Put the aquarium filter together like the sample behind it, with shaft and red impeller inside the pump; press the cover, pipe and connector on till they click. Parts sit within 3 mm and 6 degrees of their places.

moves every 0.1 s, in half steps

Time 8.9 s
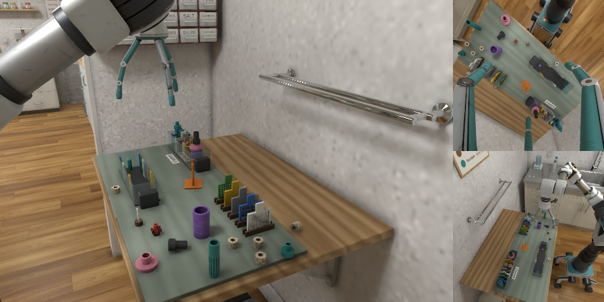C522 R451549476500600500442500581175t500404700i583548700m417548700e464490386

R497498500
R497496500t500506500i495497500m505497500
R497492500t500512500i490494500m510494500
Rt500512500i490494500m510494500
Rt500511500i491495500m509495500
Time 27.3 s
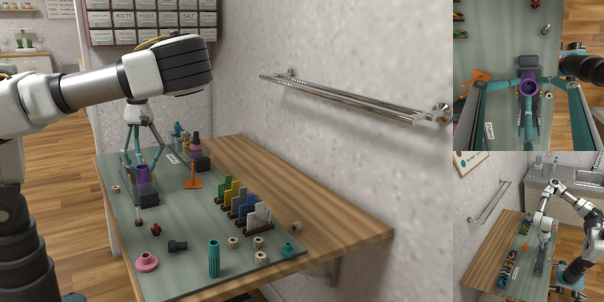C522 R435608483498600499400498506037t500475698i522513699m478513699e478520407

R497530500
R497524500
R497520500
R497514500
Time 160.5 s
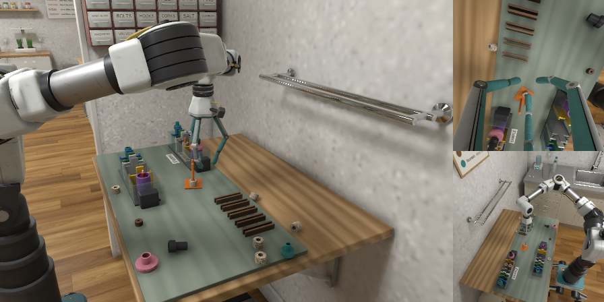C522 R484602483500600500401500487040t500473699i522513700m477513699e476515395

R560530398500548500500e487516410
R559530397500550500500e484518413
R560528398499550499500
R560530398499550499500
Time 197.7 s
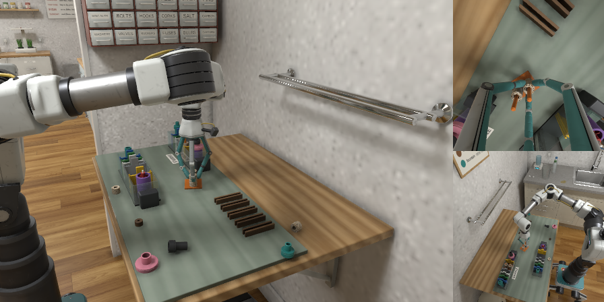C522 R472623502500600500415500447019t500486699i513508699m484510699e479526417

hold
hold
R497500500
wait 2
R497496500t500505499i491496497m510495497
R497494500t500501500i500500501m500500501
Rt500499500i501501500m499501500
Rt500499500i501501500m499501500
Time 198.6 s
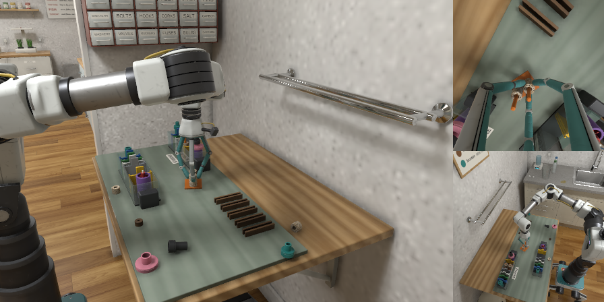C522 R472623502500600500415500447022t500485700i514509700m482511700e479526417

Rt500498499i501501499m499501499
Rt500497500i502501500m498501500
Rt500492500i506503500m494503500
Rm495502500
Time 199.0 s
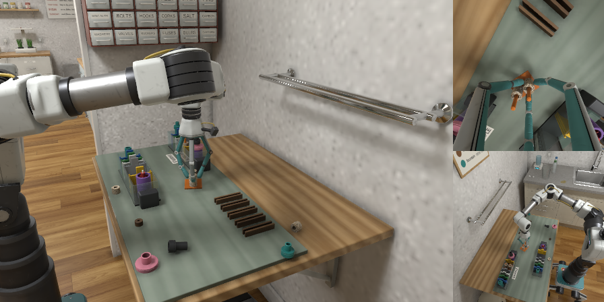C522 R472623502500600500415500447032t500479699i518511700m478513699e479526417

Rt500495500m498501500
Rt500498500m502499500
R497496500i501500500
R497490500m501499500
R497474500
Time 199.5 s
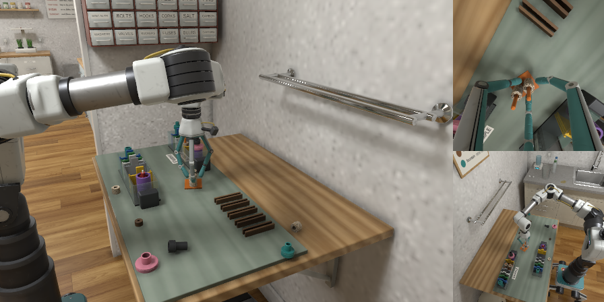C522 R472622502500600500415500447036t500476699i521512700m479513699e478526417

R499452501
R501424499
R508400494t500499500i501501500m499500500
R527398479499498501500t500495500i504503500m496502500
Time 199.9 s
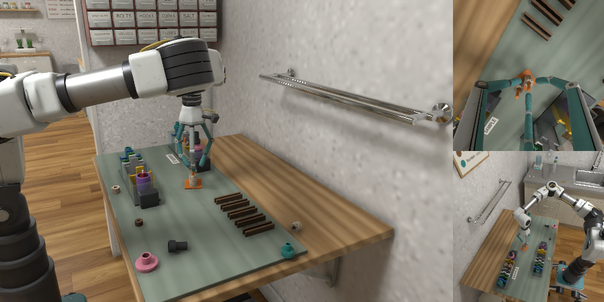C522 R473610502500600500415500447037t500475699i522513700m478512699e478521415

R552412464497496503500
R579448445497492503500m497502500
R597482432497492503500e503508440
R608510423497490503500e503516438
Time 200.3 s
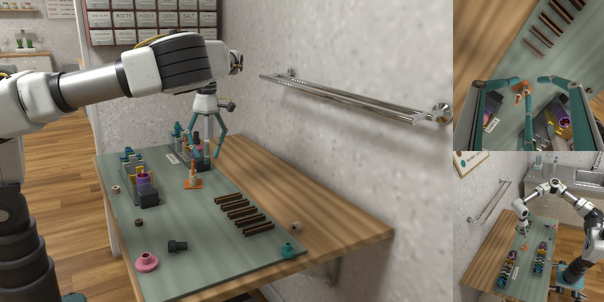C522 R486602493498600499417498444046t500471699i525515700m475515699e477519407

R614526419496490502500
R615532418496490502500
R615536418497490500500
R615536418499490501500
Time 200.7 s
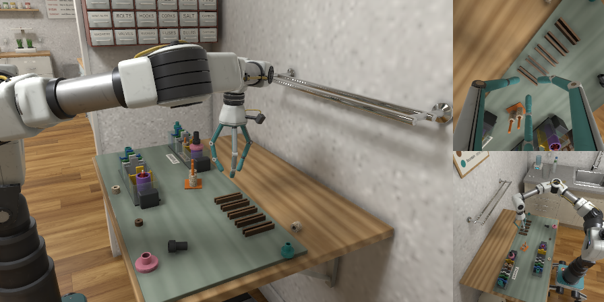C522 R505608479497600497421496439046t500471699i525515700m475515699e478523399

R618536418499490501500
R618536418497490503500
R616534419496490502500
R614534419497490500500
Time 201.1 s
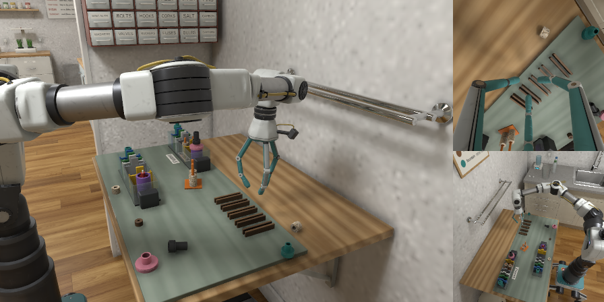C522 R524614466495600496424493435046t500471699i525515700m475515699e479529395

R612534421497490500500
R607532424497490500500
R599530430497492500500
R579524442497494500500
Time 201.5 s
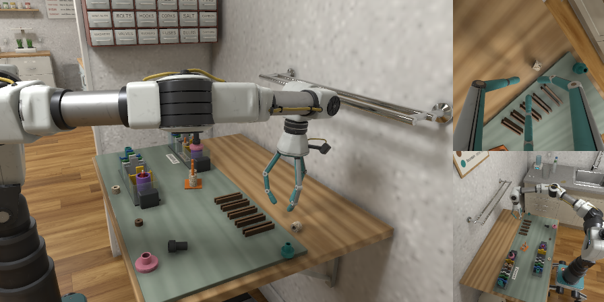C522 R542620454494600494428492431046t500471699i525515700m475515699e480534398

R560518455499494499500
R538510470
R523504483
hold
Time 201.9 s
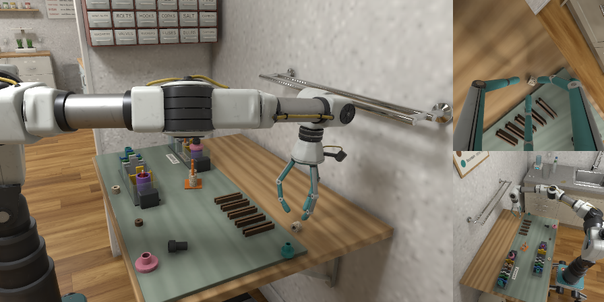C522 R549622449494600494429492430046t500471699i525515700m475515699e480538401

R503498497500500500500
hold
hold
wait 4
R494496500
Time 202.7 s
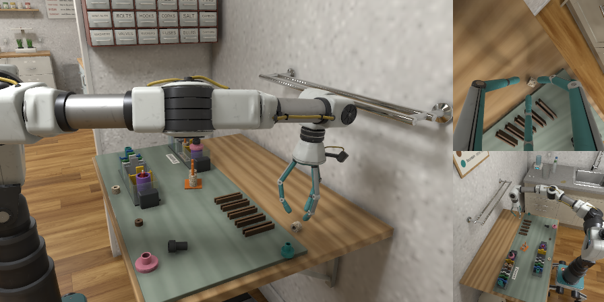C522 R550622448494600494429491430046t500471699i525515700m475515699e480538402

hold
hold
hold
R497500500
R497506500
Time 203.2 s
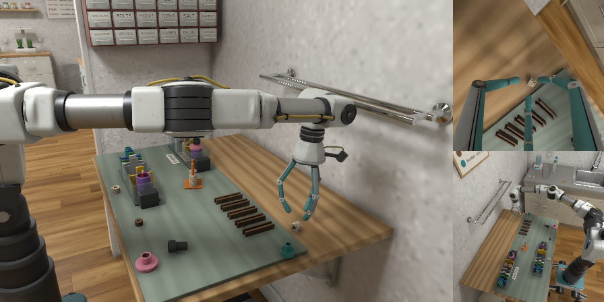C522 R549622448494600494429491430046t500471699i525515700m475515699e480538401

R497522500
R497534503
R497542503
R497542503
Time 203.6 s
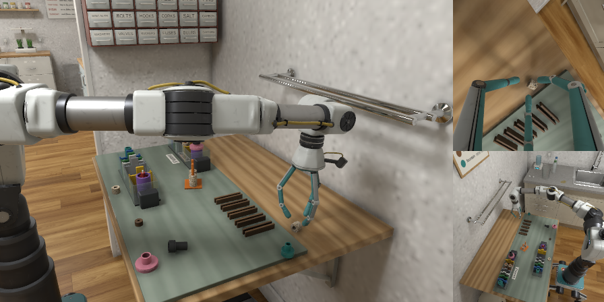C522 R549627448494600494429491430046t500471699i525515700m475515699e480541402

R497532500
R496520499
R497508500
hold
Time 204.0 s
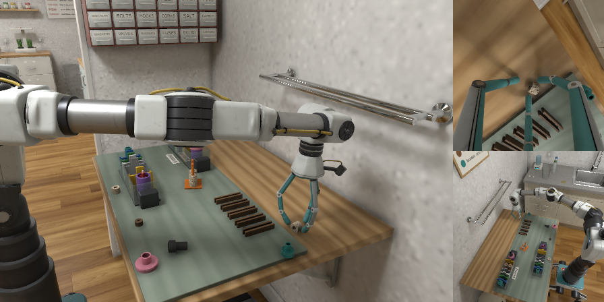C522 R550632448494600494429491430046t500471699i525515700m475515699e480543403

hold
Rt500503500i497498500m502499500
Rt500505500i495497500m504498500
Rt500505500
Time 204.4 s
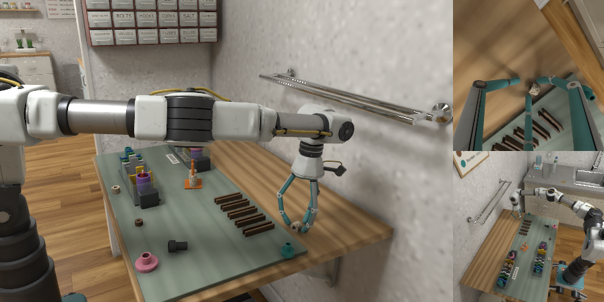C522 R550632449494600494429491430041t500473699i523513700m476514699e480543403

Rt500505500i495497500m504498500
Rt500505500m504497500
Rt500501500i499499500m500499500
Rt500504499i494496498m506496499
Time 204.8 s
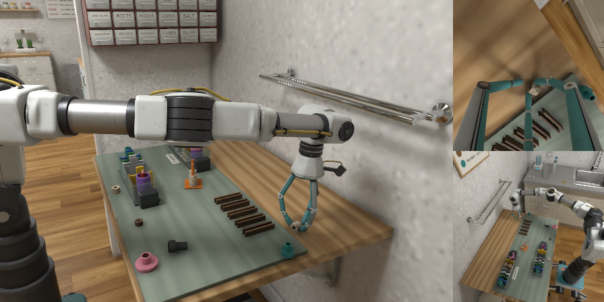C522 R550632449494600494429491430030t500479699i518511700m481511699e480543403

Rt500501500i499499500m502499500
Rt500504499i496497499m505498499
Rt500499500i501501500m501501500
Ri500501500
